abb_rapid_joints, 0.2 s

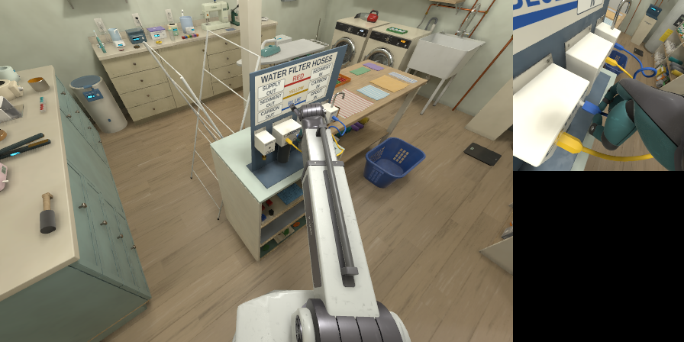R joints 2 99 105 -13 -72 62, 728 -32 1095, 13 32 -94, 56 -80 -20, 0, tips 18 38 104, 19 59 103, 6 33 81, -9 30 74, -17 31 64. Torso joints 704. Base. Head 0 49. Camera 32 171 1682, 66 0 -75, 0 -100 0
MoveAbsJ [1.5,99.4,104.8,-12.9,-72.3,61.6], vmax, fine, tool0;
g_MoveTo 0.0;
Set_thumb [17.7,38.0,104.4];
Set_index [19.1,59.5,103.3];
Set_middle [6.4,32.9,80.9];
Set_ring [-8.7,30.3,73.6];
Set_little [-16.7,30.6,64.2];
Set_torso [704.3];
Set_base [0.0,0.0,0.0];
Set_head [0.0,48.7];

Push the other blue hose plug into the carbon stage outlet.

MoveAbsJ [1.1,99.6,106.4,-13.6,-72.6,64.2], vmax, fine, tool0;
Set_thumb [19.0,50.0,96.8];
Set_index [21.1,47.5,96.3];
Set_middle [6.4,32.0,76.9];
Set_ring [-8.7,29.3,69.6];
Set_little [-15.7,30.6,60.2];
Set_base [0.2,0.1,0.0];
Set_head [0.0,48.6];
